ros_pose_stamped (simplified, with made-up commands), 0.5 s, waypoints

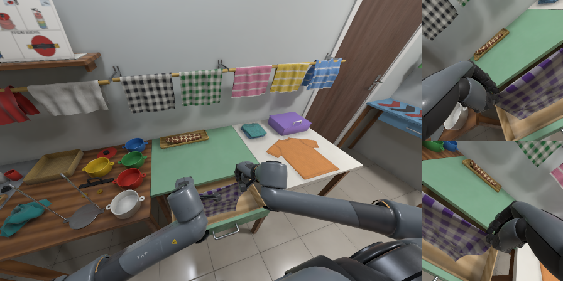R 437 -254 957, 5 1 -100, 100 1 5, 0, tips 18 43 122, 24 58 124, 6 54 123, -14 43 57. L 436 -34 952, 6 0 -100, -100 1 -6, 0, tips 17 -42 122, 24 -57 124, 6 -53 123, -14 -43 57. Base. Head -17 40. Camera 131 -26 1488, 73 -23 -64, -30 -95 0
right_pose: {position: {x: 0.4368, y: -0.2545, z: 0.9569}, orientation: {x: 0.705, y: 0.709, z: 0.023, w: 0.014}}
right_gripper: {position: 0.0000}
right_thumb: {thumb_x: 0.0181, thumb_y: 0.0430, thumb_z: 0.1217}
right_index: {index_x: 0.0245, index_y: 0.0576, index_z: 0.1245}
right_middle: {middle_x: 0.0056, middle_y: 0.0536, middle_z: 0.1229}
right_ring: {ring_x: -0.0135, ring_y: 0.0426, ring_z: 0.0566}
left_pose: {position: {x: 0.4361, y: -0.0337, z: 0.9521}, orientation: {x: -0.704, y: 0.710, z: -0.020, w: 0.019}}
left_gripper: {position: 0.0000}
left_thumb: {thumb_x: 0.0171, thumb_y: -0.0416, thumb_z: 0.1222}
left_index: {index_x: 0.0244, index_y: -0.0566, index_z: 0.1243}
left_middle: {middle_x: 0.0056, middle_y: -0.0534, middle_z: 0.1227}
left_ring: {ring_x: -0.0135, ring_y: -0.0428, ring_z: 0.0566}
base: {forward: 0.0000, left: 0.0000, turn_left: 0.000}
head: {pan: -0.302, tilt: 0.699}

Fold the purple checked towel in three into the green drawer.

right_pose: {position: {x: 0.4450, y: -0.2549, z: 0.9449}, orientation: {x: 0.705, y: 0.709, z: 0.023, w: 0.014}}
right_thumb: {thumb_x: 0.0201, thumb_y: 0.0628, thumb_z: 0.1126}
right_index: {index_x: 0.0234, index_y: 0.0452, index_z: 0.1199}
right_middle: {middle_x: 0.0056, middle_y: 0.0458, middle_z: 0.1188}
right_ring: {ring_x: -0.0133, ring_y: 0.0420, ring_z: 0.0573}
left_pose: {position: {x: 0.4444, y: -0.0342, z: 0.9401}, orientation: {x: -0.703, y: 0.710, z: -0.021, w: 0.022}}
left_gripper: {position: 0.0004}
left_thumb: {thumb_x: 0.0202, thumb_y: -0.0623, thumb_z: 0.1129}
left_index: {index_x: 0.0234, index_y: -0.0451, index_z: 0.1199}
left_middle: {middle_x: 0.0056, middle_y: -0.0450, middle_z: 0.1187}
left_ring: {ring_x: -0.0133, ring_y: -0.0420, ring_z: 0.0572}
base: {forward: -0.0002, left: 0.0000, turn_left: 0.000}
